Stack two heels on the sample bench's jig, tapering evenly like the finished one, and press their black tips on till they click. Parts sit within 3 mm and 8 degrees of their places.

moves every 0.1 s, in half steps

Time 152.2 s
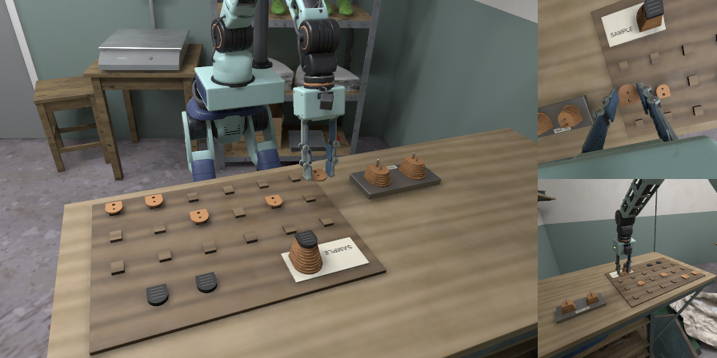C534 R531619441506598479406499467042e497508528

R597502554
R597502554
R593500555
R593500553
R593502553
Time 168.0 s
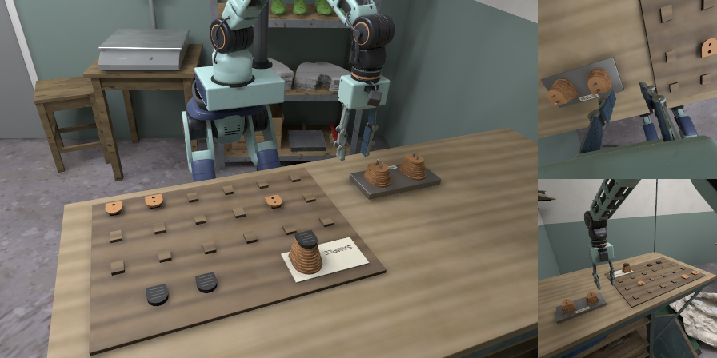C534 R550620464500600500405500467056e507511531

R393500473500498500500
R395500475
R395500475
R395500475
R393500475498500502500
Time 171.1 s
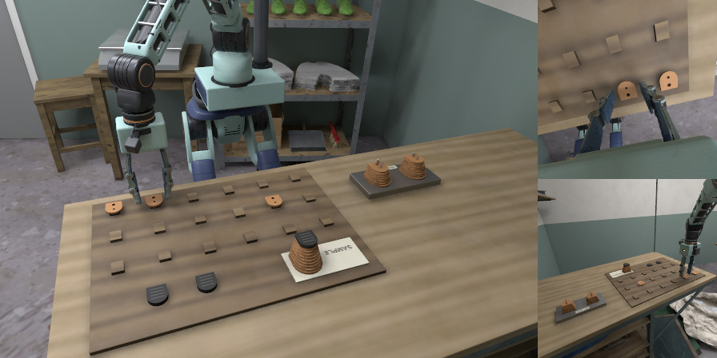C534 R433635438499600500406499466056e460520509

R500514502
R500508500
hold
hold
R500500500
hold
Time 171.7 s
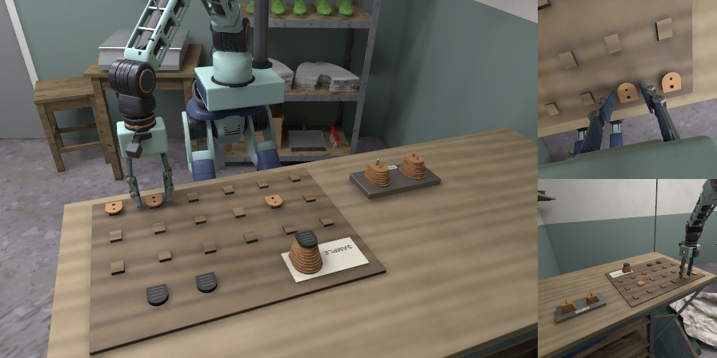C534 R433638438500600500406500466056e459521509

R500500500500500500476
hold
hold
hold
hold
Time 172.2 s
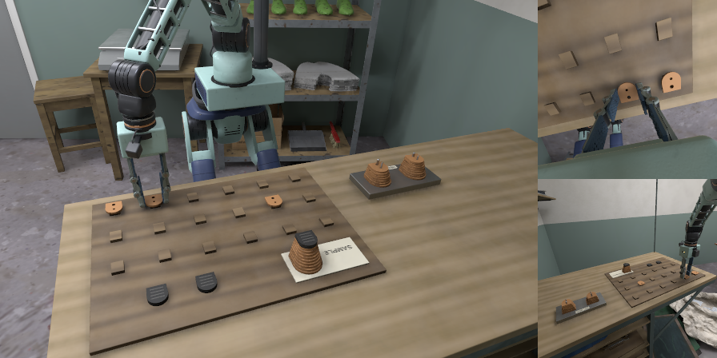C534 R433638438500600500406500466040e459521509

hold
R500498500500500500491
R500484500
R502466500
R509440503
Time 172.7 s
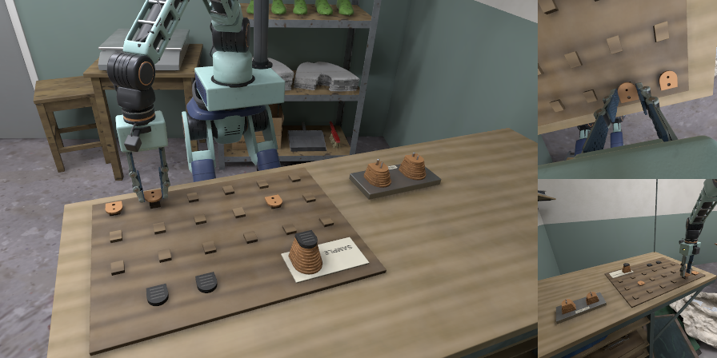C534 R433633438500600500406500466039e460520510

R521422505
R548428513
R579448517
R598474520
R606492523
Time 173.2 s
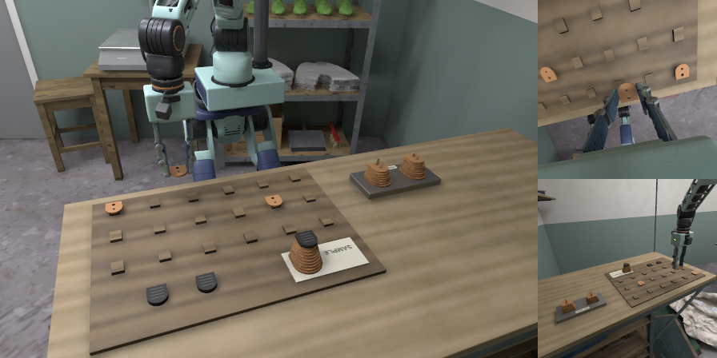C534 R452619442499600499406499466039e468510519

R609500524
R608502522
R608502522
R608500522
R606500523
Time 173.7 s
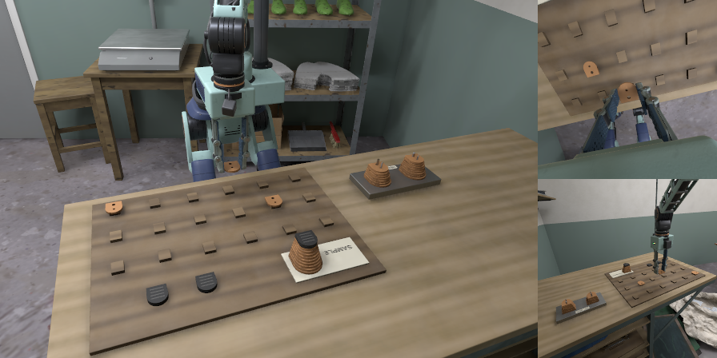C534 R481619448499600499406499466039e479506525

R606500523e544498514
R606500523502500498500
R608500522
R608500522
R608500522
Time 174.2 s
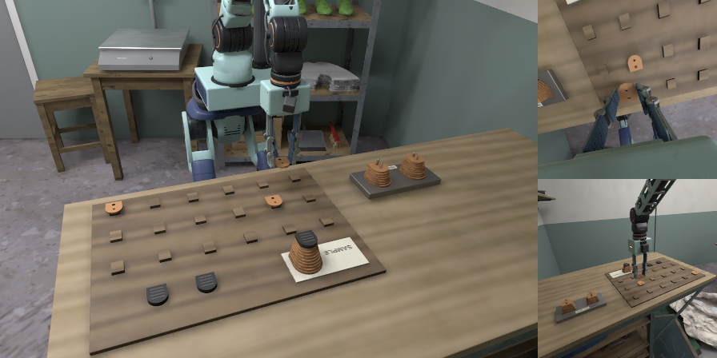C534 R511619453499600500406499466039e491506528

R606500523
R608502522
R608502522
R606500523
R609500524
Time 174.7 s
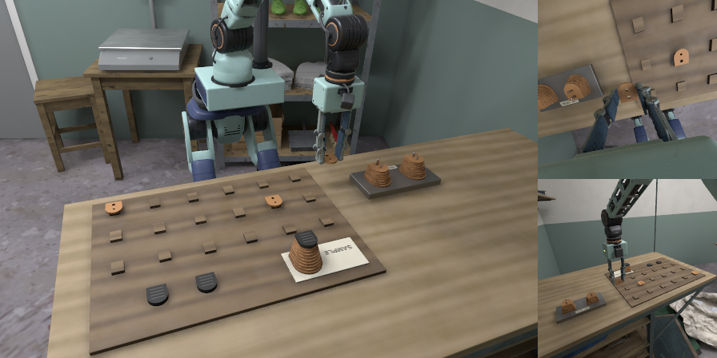C534 R540619459499600500406499466039e502509530

R608500522
R606500523
R600500520
R590504519
R571508516
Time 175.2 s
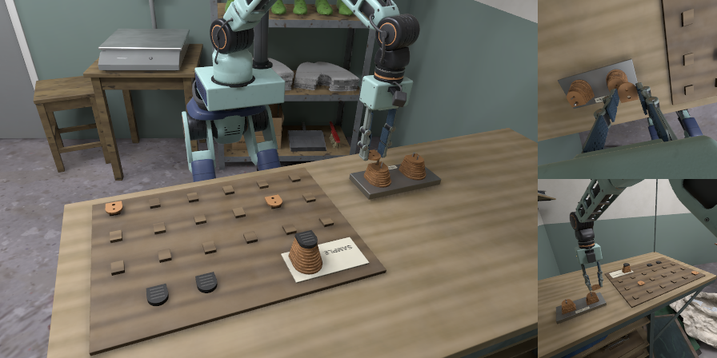C534 R567620465499600500406499466039e515517530

R546512509
R523514505
R510510501
hold
hold
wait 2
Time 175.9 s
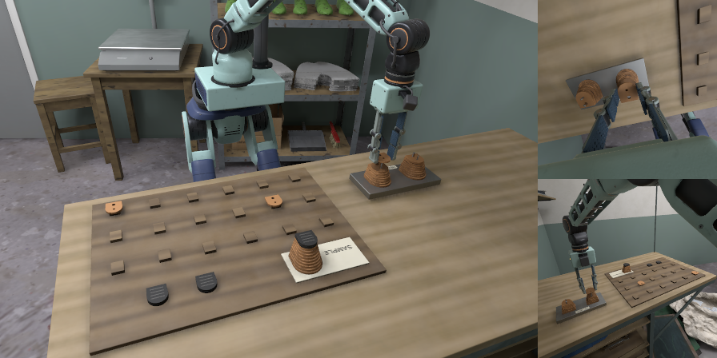C534 R572622466500600500406500466039e519520529

R498502500504502501500
R498504500507504503500
R498508500
R500508500
R500508500
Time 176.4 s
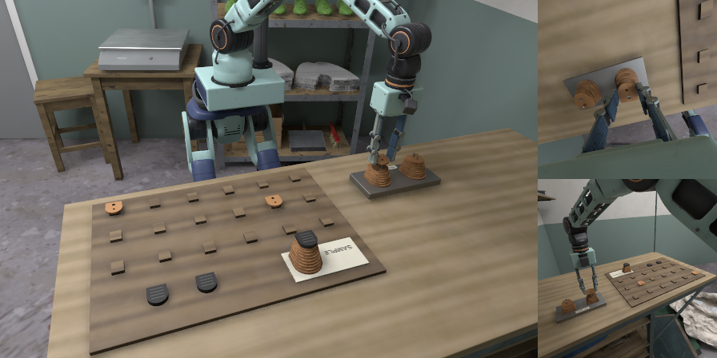C534 R572623466499600503405499468039e520522527

R500508500
R500506500
hold
hold
hold
R500506500
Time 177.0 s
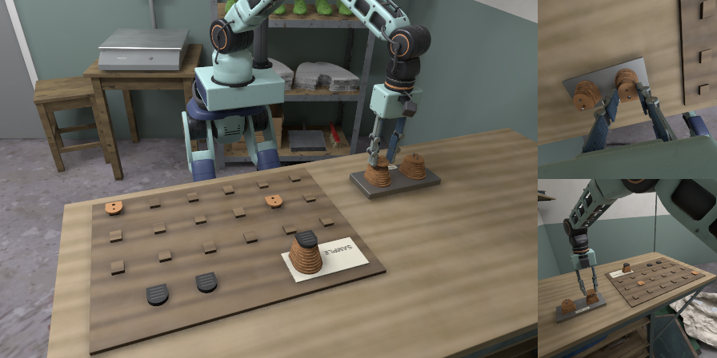C534 R572625466499600503405500468039e520523527

R498512500
R498516500
R500512500
R500506500
R500502500
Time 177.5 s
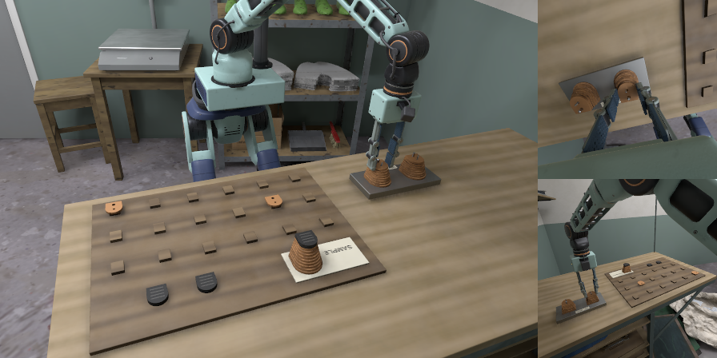C534 R572628466499600503405500468039e520524527

hold
hold
R500500500500500500513
hold
hold
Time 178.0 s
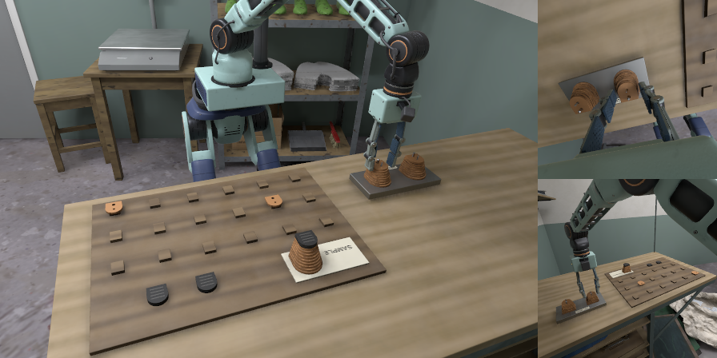C534 R572628466499600503405499468052e520524527

hold
R500492500
R498478500
R481466493
R453462481
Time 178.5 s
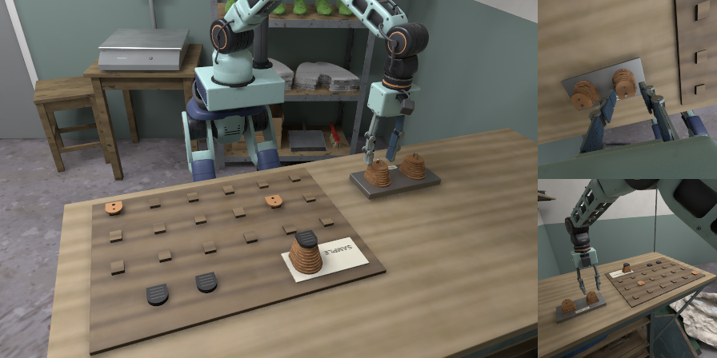C534 R569622465499600502405499467053e519522527

R425470471
R408486465
R399498460500498500500
R399500458
R399500460498498500500
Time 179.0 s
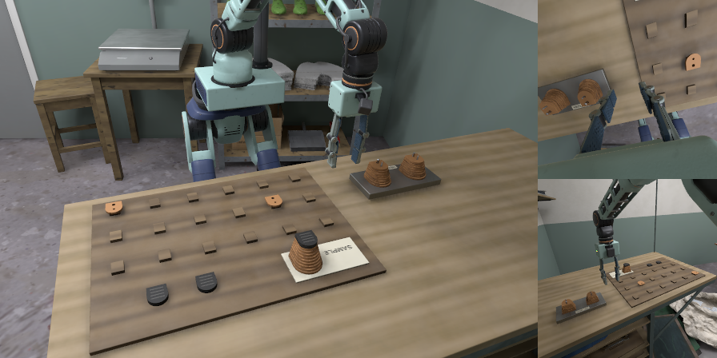C534 R546620456499600502406500467053e507515525

R399500460e462486491
R399502460e466492489
R397502459498500500500
R397508459
R404520464
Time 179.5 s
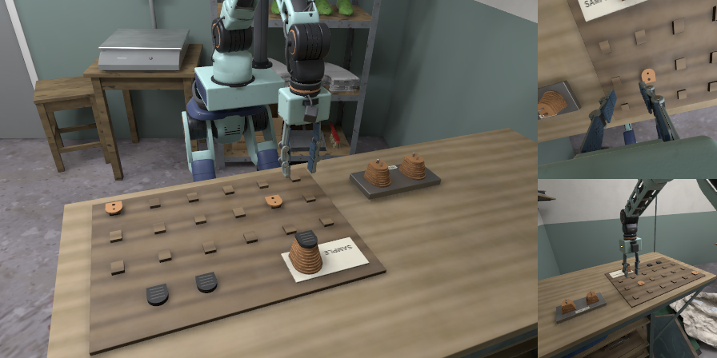C534 R518620445500600501406500466053e496513522

R420536467500498500500
R444546478498498500500
R468546487
R487534494
R496520499
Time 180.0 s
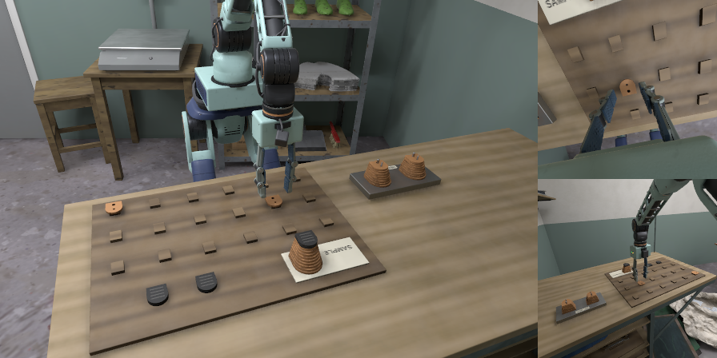C534 R504631440500600500406500465053e491517515

R500510500
hold
R500500500
hold
hold
hold
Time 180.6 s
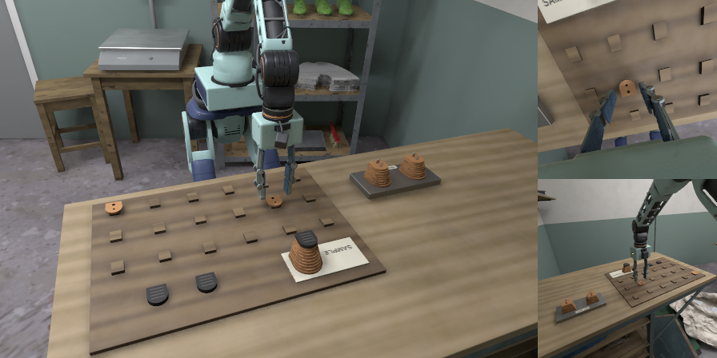C534 R504632440500600500406500465053e491517515

R500510500
R500522500500502500500
R500526500
R500522500
R500514500
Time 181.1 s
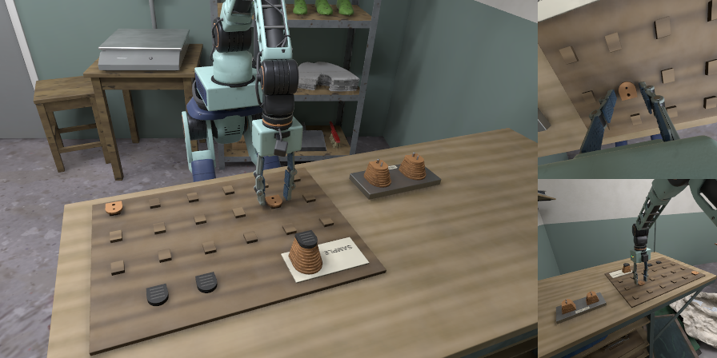C534 R504637440499600500406500466053e492519513

R500506500
R500502500
hold
hold
hold
R500500500500500500476
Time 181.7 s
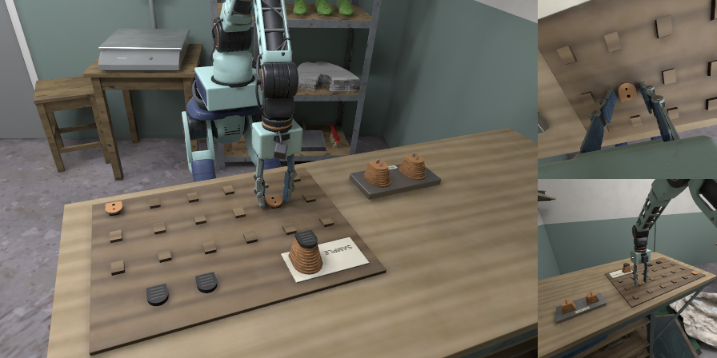C534 R504638440500600500406500466053e492519513

hold
hold
hold
hold
hold
